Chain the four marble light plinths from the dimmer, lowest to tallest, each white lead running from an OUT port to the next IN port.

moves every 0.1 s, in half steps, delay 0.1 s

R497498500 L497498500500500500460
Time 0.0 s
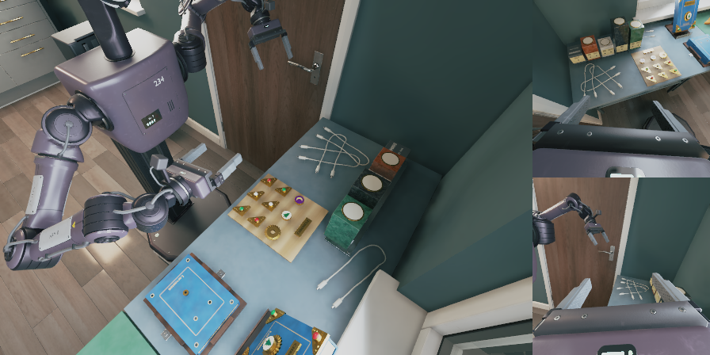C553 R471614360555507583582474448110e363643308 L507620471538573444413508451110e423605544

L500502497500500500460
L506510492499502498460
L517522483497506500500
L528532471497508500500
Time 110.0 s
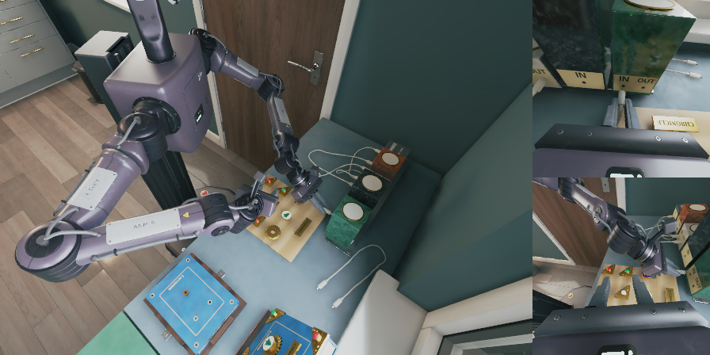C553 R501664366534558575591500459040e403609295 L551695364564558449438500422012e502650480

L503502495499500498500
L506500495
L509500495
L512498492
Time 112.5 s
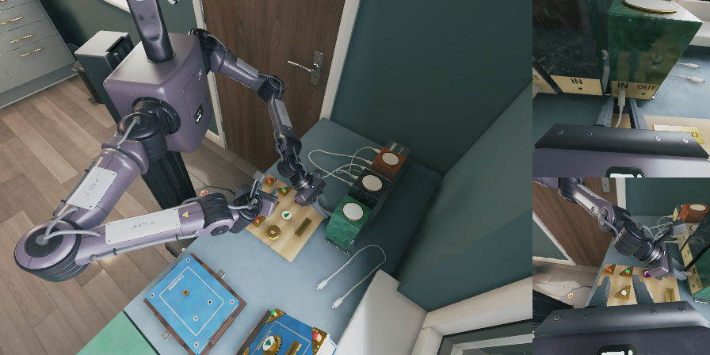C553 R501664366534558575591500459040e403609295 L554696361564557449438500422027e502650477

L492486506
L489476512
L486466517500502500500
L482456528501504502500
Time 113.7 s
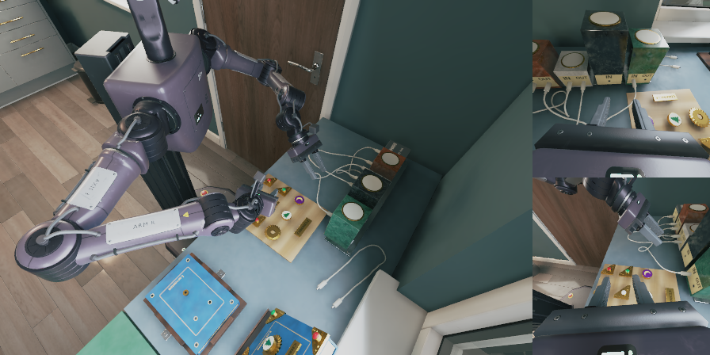C553 R501664366534557575591500459040e403609295 L545672389551564443425500434040e500647501

L488472554507510505500
L491482536504506505500e497490518
L494488524503504503500
hold
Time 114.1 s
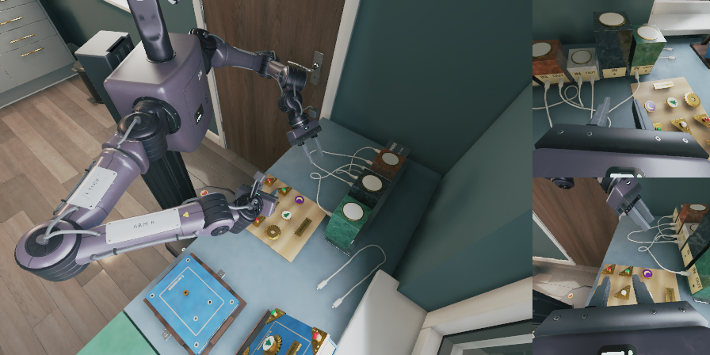C553 R501664366534558575591500459040e403609295 L543667399545568442421500439040e499643509

hold
hold
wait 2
L498498504 B500500495
B500499486
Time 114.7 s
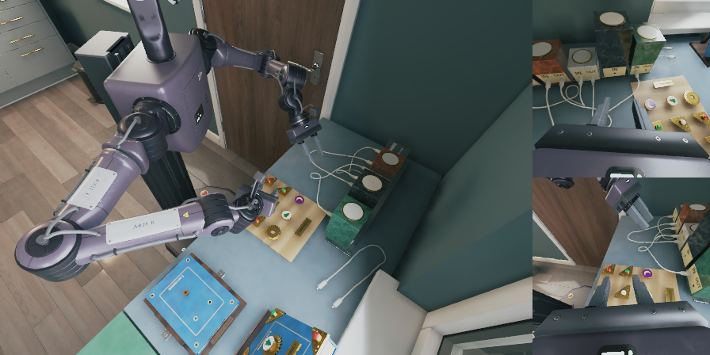C553 R501664366534558575591500459040e403609295 L543667400544568442421500439040e499642510

B500499476
B500499467
B500498458
B500497450
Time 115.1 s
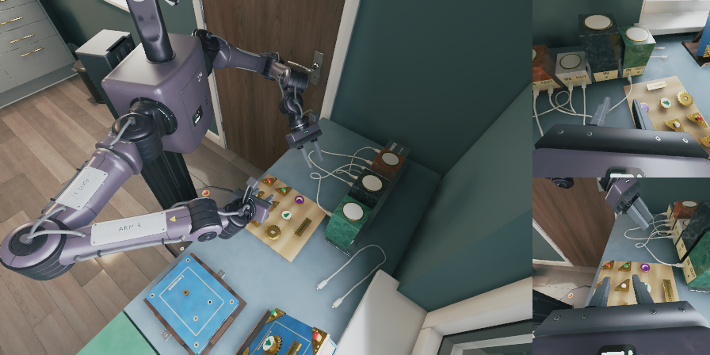C553 R496664360539558572588500452040e394609295 L541666391540568439417500445040e504642504

B499497443
B499497436
B499497431
B500497427
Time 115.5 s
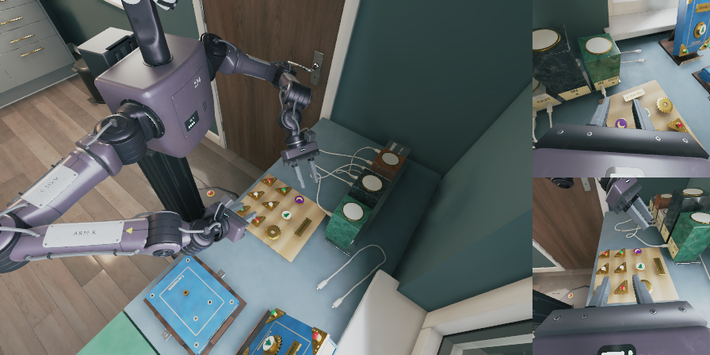C553 R483664345551558564578500438040e371609299 L532667368529568433408500460040e516642486

B500496424
B499496422
B499496421
B499496421
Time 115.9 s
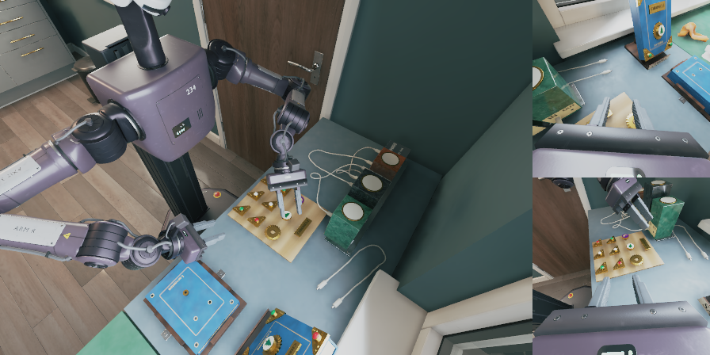C553 R462664329564558551562500421040e343609311 L515667340513569428402500482040e526642458

B500496423
B499497426
B499497430
B499497435
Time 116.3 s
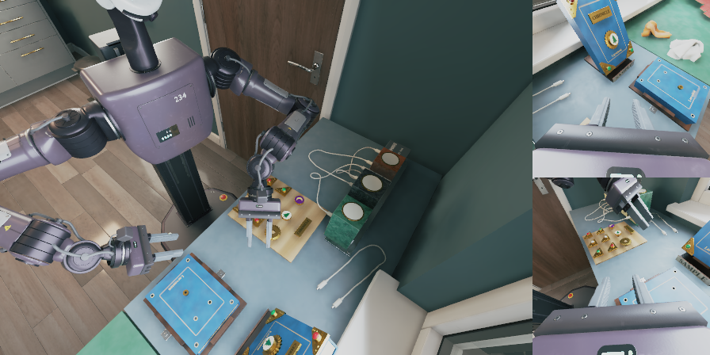C553 R437664319574557534542500409040e317609329 L491666317496569427400500506040e530642429

B500497441
B500498448
B500498456
B500498465
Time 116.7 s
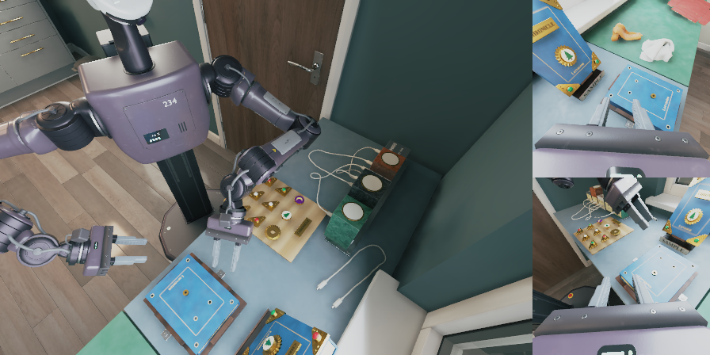C553 R416664315579557520524500403040e300609347 L469666303482568429403500525040e528642406

B500499474
B500500484
B500500493
hold
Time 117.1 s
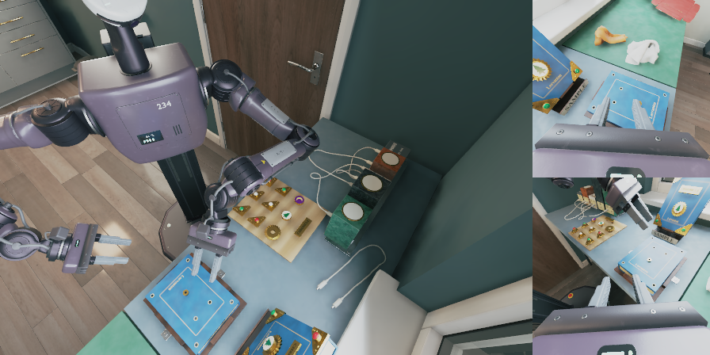C553 R407664315581557513516500401040e294609357 L458666298476569431406500533040e526642396

hold
hold
hold
L508500504500502500500
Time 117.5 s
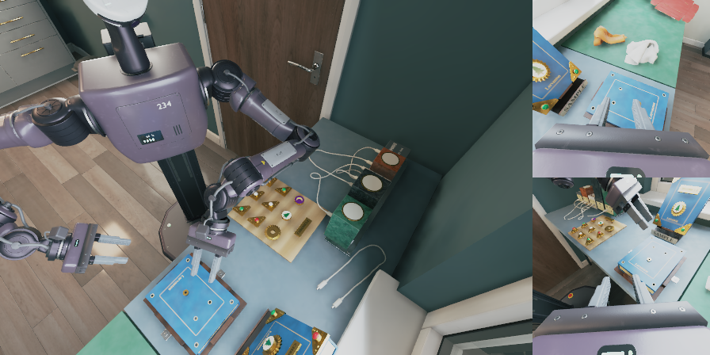C553 R407664315581558513515500401040e294609357 L458666298476568431406500533040e526642396

L522504505502504499500
L539510506504508499500
L553514507506510498500
L572520507507514496500
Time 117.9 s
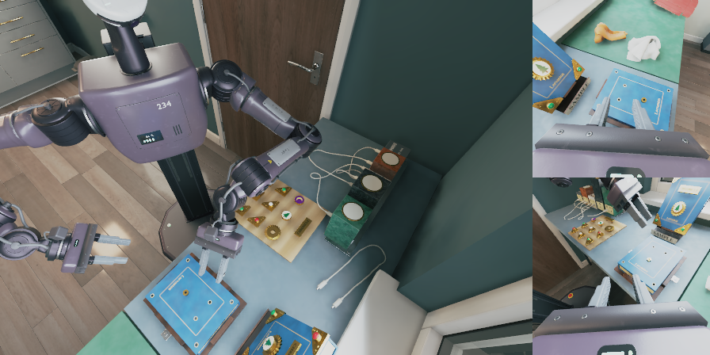C553 R407664315581558513515500401040e294609357 L464668299474570434407500537040e528642398

L586524508510518497500
L593526510510518497500
L596526511509518495500
L597528509509520495500
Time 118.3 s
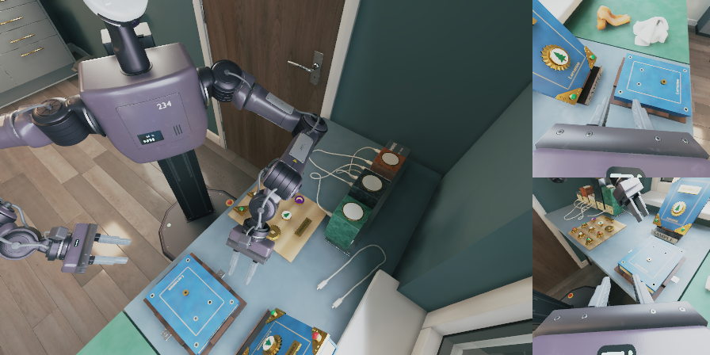C553 R407664315581558513515500401040e294609357 L483674300468576443413500549040e533638406

L597528509510520494500
L597526509509518492500
L598526511509518492500
L597528512509520492500e505462478
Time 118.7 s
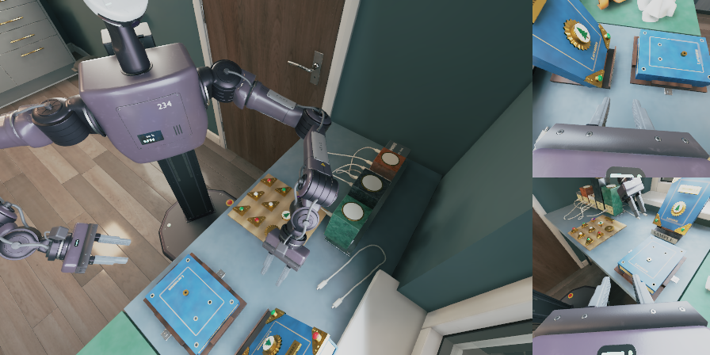C553 R407664315581558513515500401040e294609357 L505680302464581454421500561040e535634407

L596528511509520492500e503450469
L597526509508518491500e499442462
L594526509508518491500e490442448
L587526510506516492500e482454442
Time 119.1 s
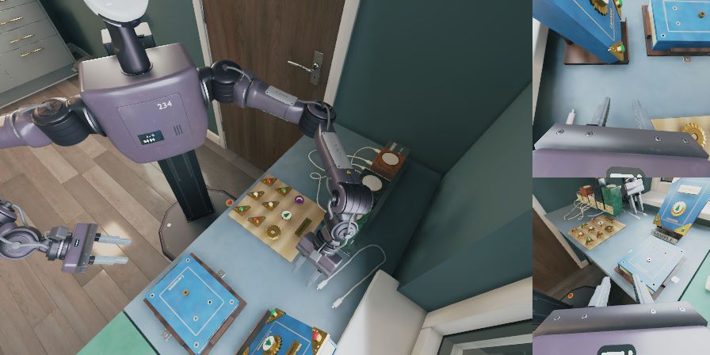C553 R407664315581558513515500401040e293609357 L526687304462586465431500572040e536624402

L576528509506514492500e471464435
L558526506505512493500e467474436
L541518505503508495500e469484448
L525512505e478494468
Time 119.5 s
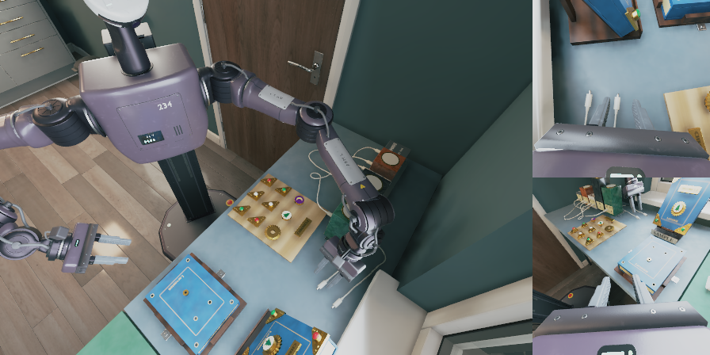C553 R407664315581558513515500401040e293610357 L541693305463589472439499579040e531615389

L510508505500500497500e490500485
L501506504499500498500
hold
hold
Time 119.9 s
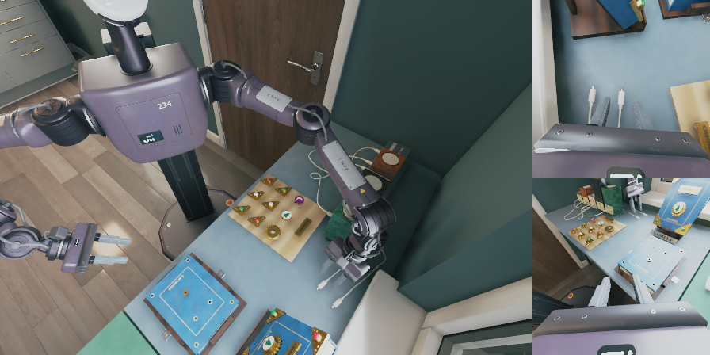C553 R407664315581558513515500401040e293609357 L544694305464589473440500580040e529614386

hold
hold
hold
L497498505
L494498505
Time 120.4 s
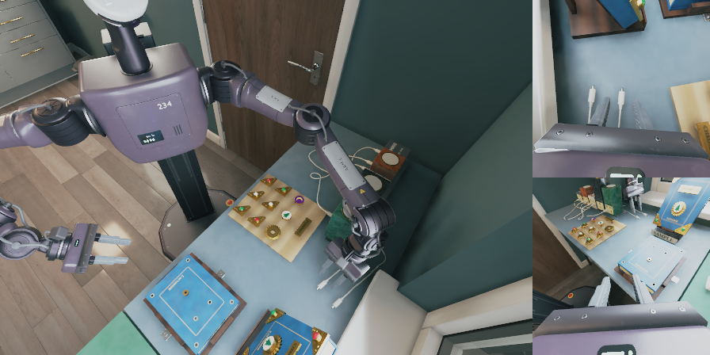C553 R407664315581558513515500401040e293609357 L544695305464589473440500580040e529614386

hold
hold
hold
L497504503500500500495
L496510501500500500487
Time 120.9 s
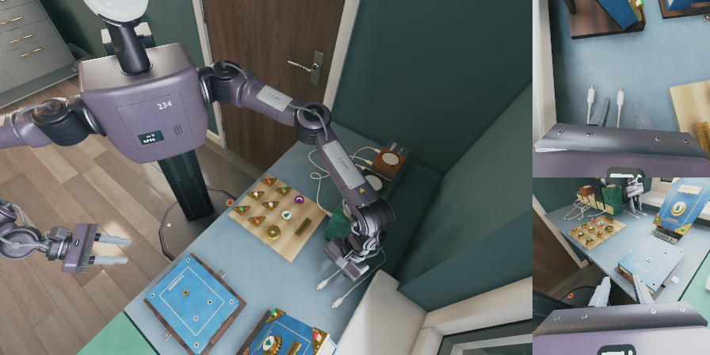C553 R407664315581558513515500401040e293609357 L543694305464589473440500580040e529614387

L496518498e490506485
L495522497e490506485
L496520498e490508485
L494520500e492508488
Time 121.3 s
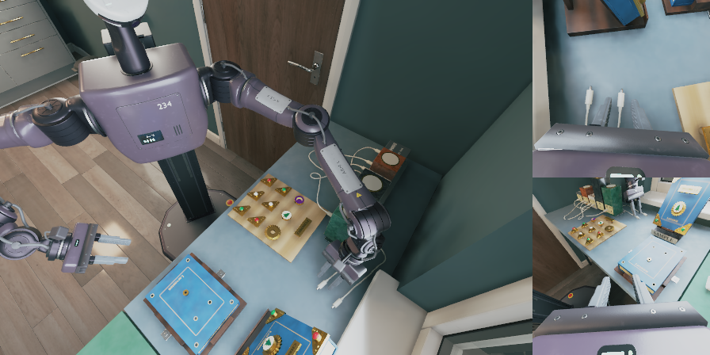C553 R407664315581558513515500401040e293609357 L543698304464589473440500580027e528615386

L496514501
L497508503
hold
hold
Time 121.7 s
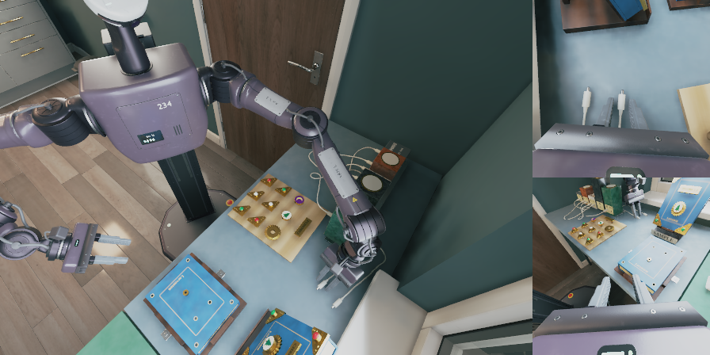C553 R407664315581558513515500401040e293609357 L542702304464589473440500580027e528616385

L498498504500500500473
hold
hold
hold
hold
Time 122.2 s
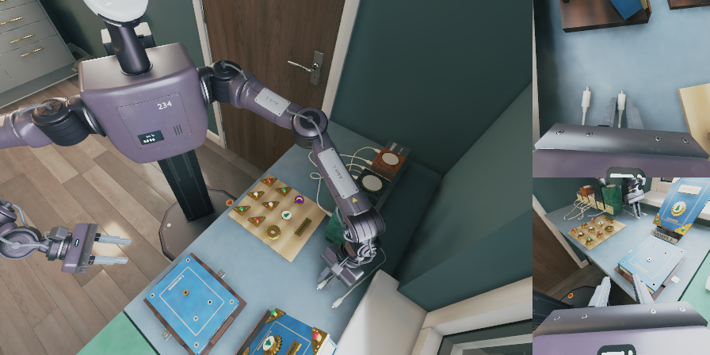C553 R407664315581558513515500401040e293609357 L542702304464589473440500580013e528617385

hold
hold
L497492503
L497482503
L494470505500498500500
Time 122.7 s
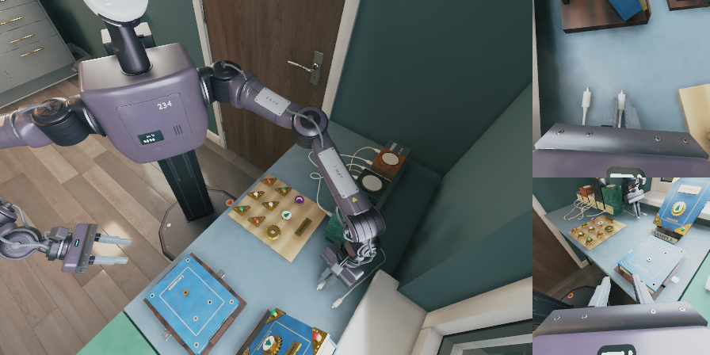C553 R407664315581558513515500401040e293609357 L542701304464589473440500580011e528616385

L488460508500496500500
L472454513500490500500
L456448516498482501500
L440446522498474501500
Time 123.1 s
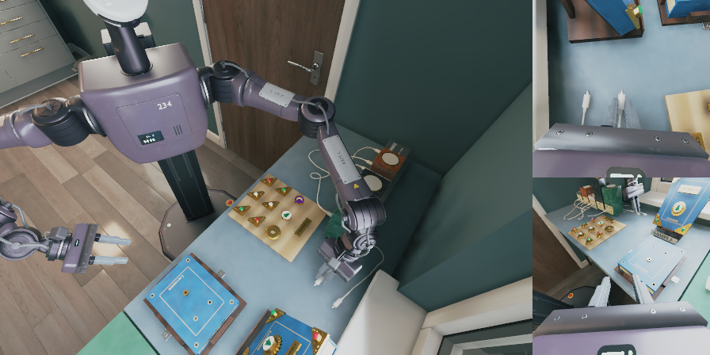C553 R407664315581558513516500401040e293609357 L538692305466589471435500576011e532613392

L428448527501470502500
L422446529501466502500
L421442530498464501500
L425438529498462501500
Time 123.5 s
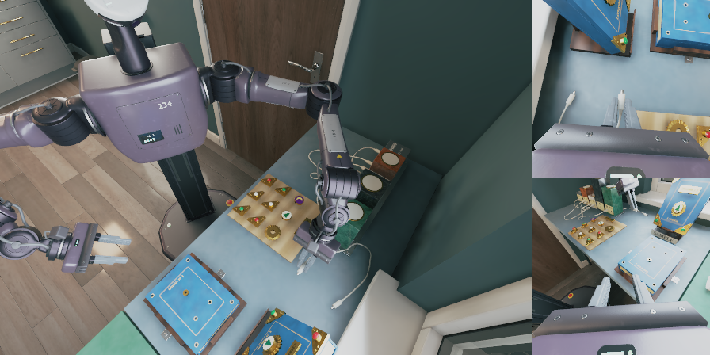C553 R407664315581558513515500401040e294609357 L523680311474589463418500558011e539612409

L428432530498462501500
L434426530501462502500
L437424530501462502500
L442424531500462500500e498468491
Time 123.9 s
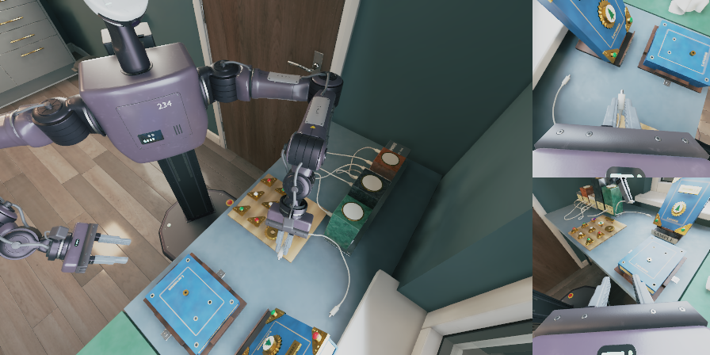C553 R407664315581558513516500401040e294609357 L508665317486589456405500532011e541609417

L449430533500462500500e495450488
L469446534501462502500e495448494
L493466538501462502500e494456502
L524490540501462502500e497466521
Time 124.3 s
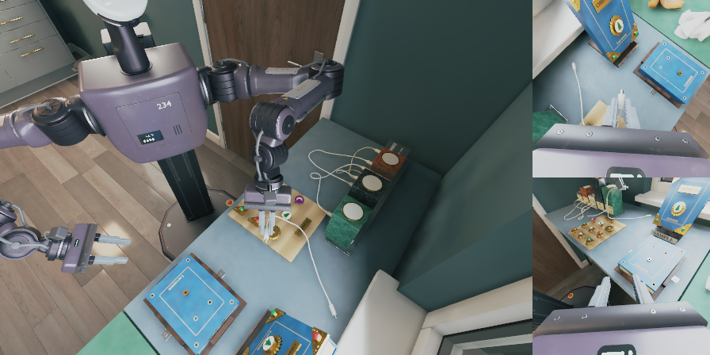C553 R407664315581557513516500401040e294609357 L499652324499589454400500503011e540600416

L552510543500460500500e502476543
L573526546500462500500e504492554
L583536548500462500500e505512556
L585544548500462500500e505524556
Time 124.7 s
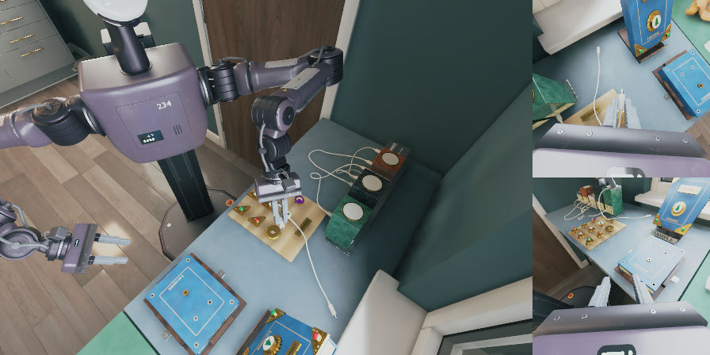C553 R407664315581557513516500401040e294609357 L511655333512589455404500474011e540595425

L584548549500462500500
L575554552499462498500
L565560555499462498500
L555566556500462500500
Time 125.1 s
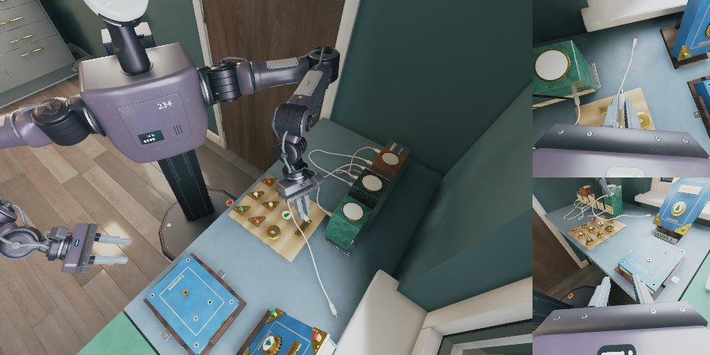C553 R407664315581558513515500401040e294609357 L529667344525588460415500447011e541602437

L545570553500464500500
L539570546499470498500
L533566535499474498500
L527558522500482500500
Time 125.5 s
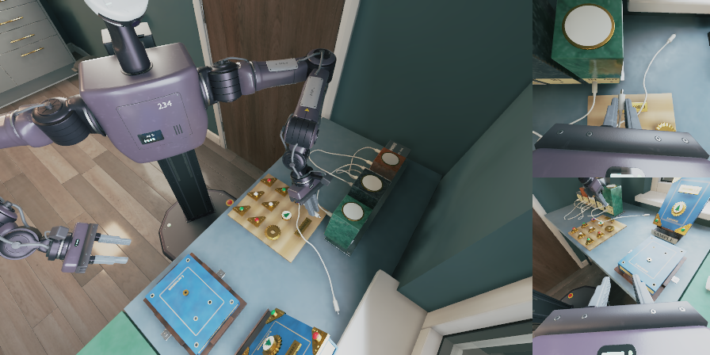C553 R407664315581558513515500401040e294609357 L539682355534588468432500427011e540608445

L523548509500488500500
L518536500
L512526495
L508516494
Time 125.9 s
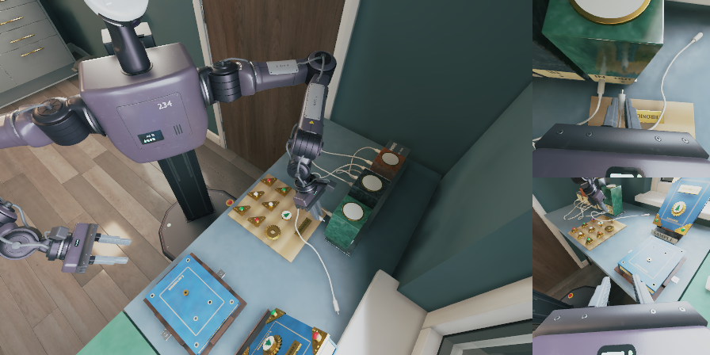C553 R407664315581558513515500401040e294609357 L544692356536588470438500422011e540609445

L505508496
hold
L498500501
hold
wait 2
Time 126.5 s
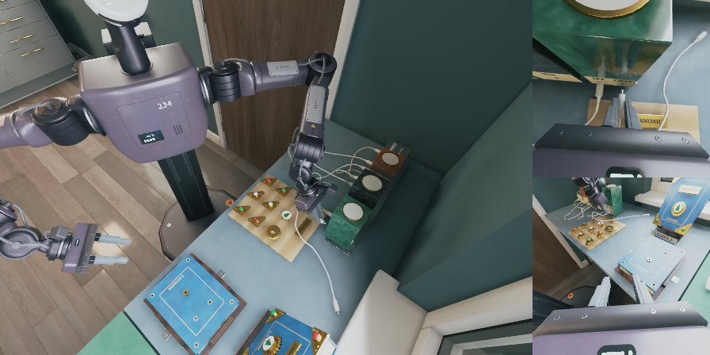C553 R407664315581558513515500401040e294609357 L545694355536588470437499422011e540610444

hold
L500498500
hold
L500498500
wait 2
L503500500501500502500
L506500498
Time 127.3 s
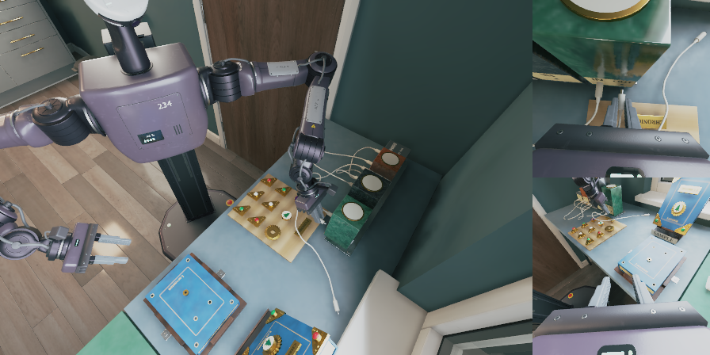C553 R407664315581558513515500401040e294609357 L545694354536588470437500422011e540610443

L509500495
L510500494
L512498492
L512498490
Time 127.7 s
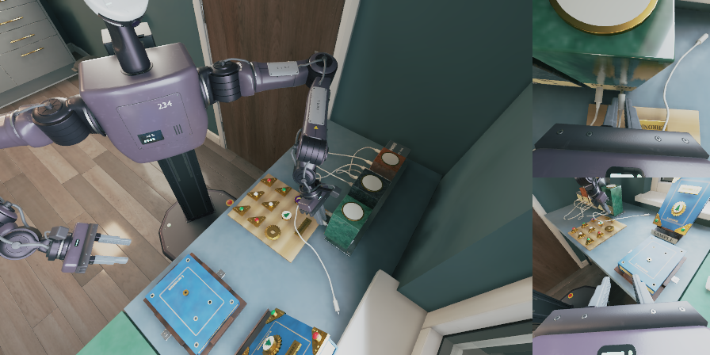C553 R407664315581558513515500401040e294609357 L547695353535589471437500422011e541610442

L515496487
L520496483
L524496482
L526496481
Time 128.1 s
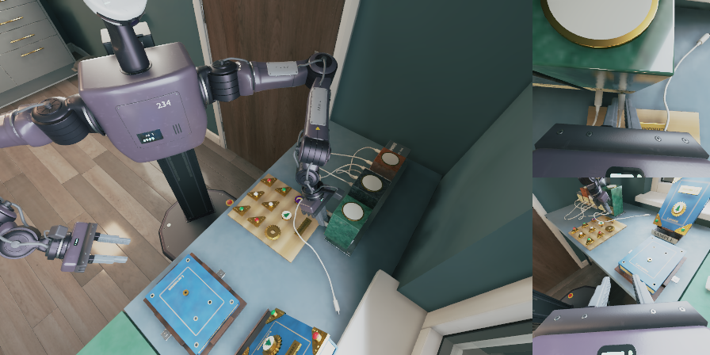C553 R406664315581557513516500401040e294609357 L548695352534590472437500422011e541609440

L521498485496498495500
L517498489
L507498496
L498500504
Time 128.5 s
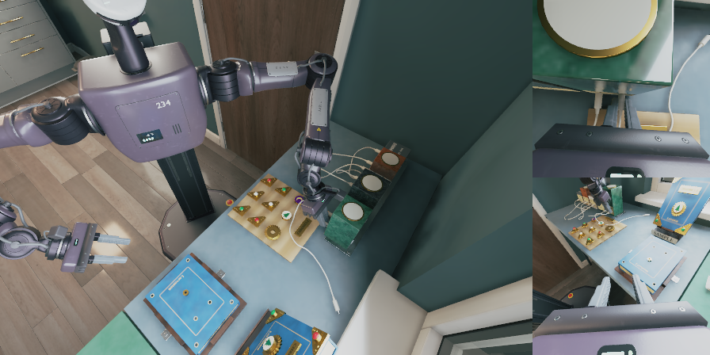C553 R406664315581557513516500401040e294609356 L549695352534590473437500422011e541609439

L497500505
hold
L497500503500500500500
hold
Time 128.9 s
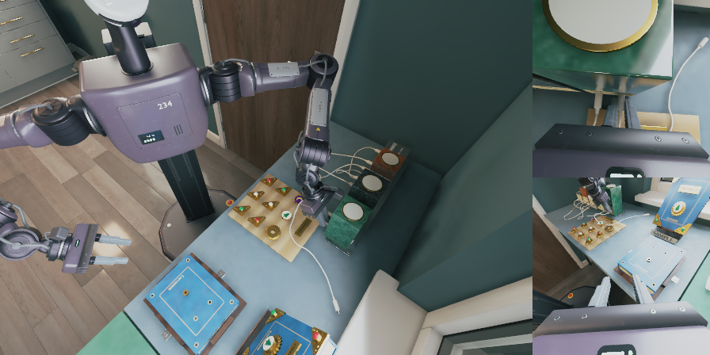C553 R407664314581558513515500401040e294609357 L549695352536589471437500422011e541610441

L497500503500500500516
hold
hold
hold
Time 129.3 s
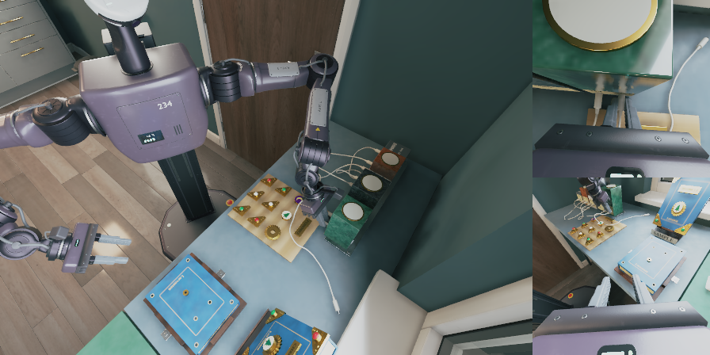C553 R407664315581558513515500401040e294609357 L548695352536589471437500422019e541610441

hold
hold
L500496503
L498492504
L494486505
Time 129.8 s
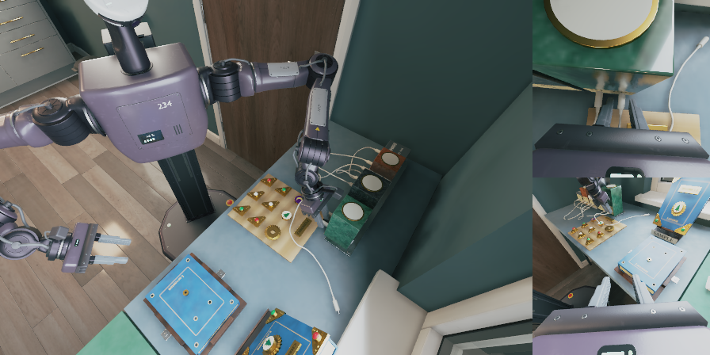C553 R407664315581558513515500401040e294609357 L548694352536589471437500422027e541610441

L488478508
L480470507
L472468501497504497500
L464472489495506494513
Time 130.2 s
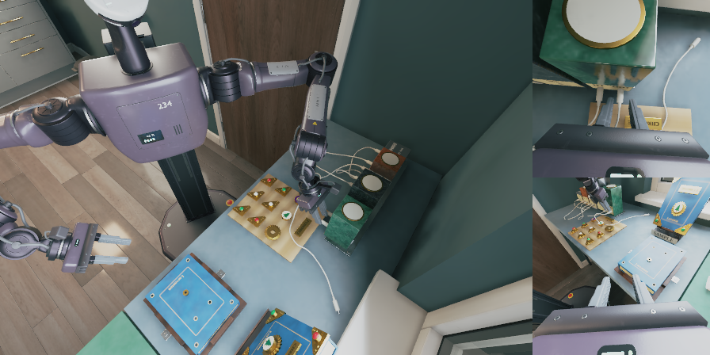C553 R407664315581558513515500401040e294609357 L545689353536588471437500422027e541609442

L461482470492508491500
L464492449491510489500e509488445
L473502428490510488500
L484508414486512486500
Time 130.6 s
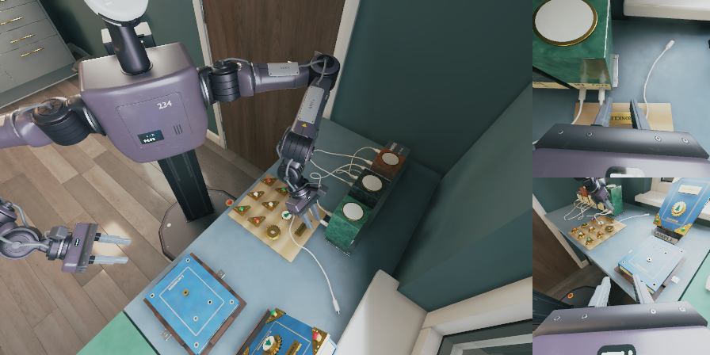C553 R407664315581558513515500401040e294609357 L537686344540584463432500427038e542608436

L498512408486514486500
L509510406486514486500
L518508404484514487500e494504447
L523506404484514487500e493506451
